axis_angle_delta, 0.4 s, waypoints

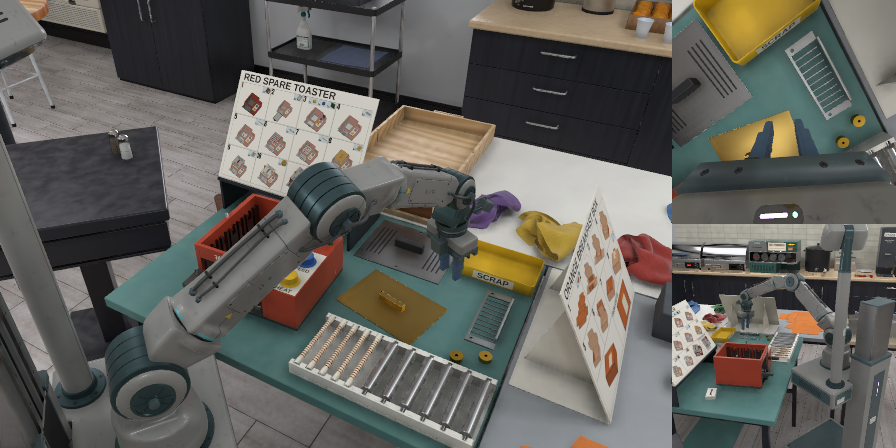R 705 167 119, 13 3 -99, 20 -98 -1, 30. Base. Camera 136 -634 913, 28 77 -58, 94 -35 0

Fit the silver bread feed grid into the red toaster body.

position: 10.4 -9.1 -7.5; rotation: 0.06 -0.14 0.99 29.2
base: 0.0 0.0 0.0
